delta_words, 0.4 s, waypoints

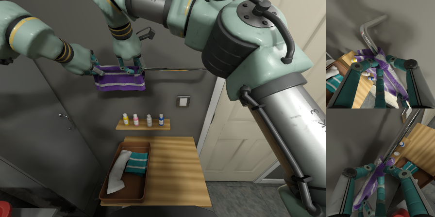R -114 125 465, 1 82 57, -1 57 -82, 20, tips 0 -23 147, 11 9 147, -14 9 147. L -278 129 468, 1 53 84, 0 -84 53, 18, tips 0 22 148, 7 -10 146, -13 -10 147. Base. Head 0 35. Camera 708, 0 58 82, 100 0 0

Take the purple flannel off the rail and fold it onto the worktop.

R right 1 tipnear 1 close 18t500517493i483488489m519488489 L right 0 tipaway 0 close 15t500482492i487513490m518513489 B500500500 E499500
